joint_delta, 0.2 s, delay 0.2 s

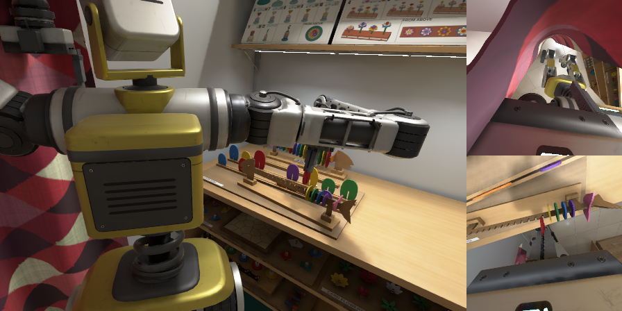R joints 103 110 -103 113 -81 99 61, 229 -469 174, -14 21 -97, -84 -55 0, 3. L joints 17 133 36 130 157 -94 52, 186 212 433, 0 0 -100, 0 -100 0, 110. Torso joints 441. Base. Camera -441 -54 520, 90 -21 -38, -21 -98 3

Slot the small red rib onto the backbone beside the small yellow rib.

R494500491499496487497497 B500500500
